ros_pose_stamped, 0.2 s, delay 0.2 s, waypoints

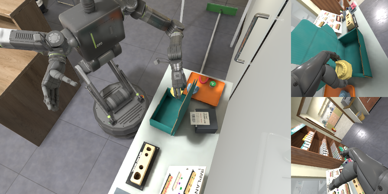R 404 -366 522, 99 -2 -10, -6 -93 -36, 96, tips 15 -12 123, 21 106 124, 4 106 125, -13 107 122, -28 104 102. L 513 143 115, 16 10 -98, -74 67 -6, 68, tips 15 -6 124, 24 -89 125, 6 -89 125, -10 -42 56, -22 -42 51. Base. Camera 900 -376 1135, -41 30 -86, 67 74 -5
right_pose: {position: {x: 0.4040, y: -0.3664, z: 0.5217}, orientation: {x: -0.726, y: 0.146, z: -0.662, w: 0.116}}
right_gripper: {position: 0.0960}
right_thumb: {thumb_x: 0.0149, thumb_y: -0.0120, thumb_z: 0.1231}
right_index: {index_x: 0.0211, index_y: 0.1056, index_z: 0.1242}
right_middle: {middle_x: 0.0039, middle_y: 0.1063, middle_z: 0.1253}
right_ring: {ring_x: -0.0125, ring_y: 0.1067, ring_z: 0.1216}
right_little: {little_x: -0.0282, little_y: 0.1044, little_z: 0.1022}
left_pose: {position: {x: 0.5131, y: 0.1426, z: 0.1150}, orientation: {x: -0.407, y: 0.908, z: 0.011, w: 0.095}}
left_gripper: {position: 0.0679}
left_thumb: {thumb_x: 0.0153, thumb_y: -0.0061, thumb_z: 0.1244}
left_index: {index_x: 0.0242, index_y: -0.0887, index_z: 0.1254}
left_middle: {middle_x: 0.0058, middle_y: -0.0894, middle_z: 0.1252}
left_ring: {ring_x: -0.0100, ring_y: -0.0421, ring_z: 0.0560}
left_little: {little_x: -0.0219, little_y: -0.0417, little_z: 0.0509}
base: {forward: 0.0000, left: 0.0000, turn_left: 0.000}

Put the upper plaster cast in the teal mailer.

right_pose: {position: {x: 0.4046, y: -0.3680, z: 0.5210}, orientation: {x: -0.725, y: 0.146, z: -0.663, w: 0.118}}
left_pose: {position: {x: 0.5240, y: 0.0903, z: 0.1188}, orientation: {x: -0.406, y: 0.909, z: 0.022, w: 0.094}}
left_gripper: {position: 0.0536}
left_thumb: {thumb_x: 0.0162, thumb_y: -0.0283, thumb_z: 0.1224}
left_index: {index_x: 0.0230, index_y: -0.0778, index_z: 0.1253}
left_middle: {middle_x: 0.0060, middle_y: -0.0774, middle_z: 0.1240}
left_ring: {ring_x: -0.0105, ring_y: -0.0417, ring_z: 0.0566}
left_little: {little_x: -0.0212, little_y: -0.0408, little_z: 0.0516}
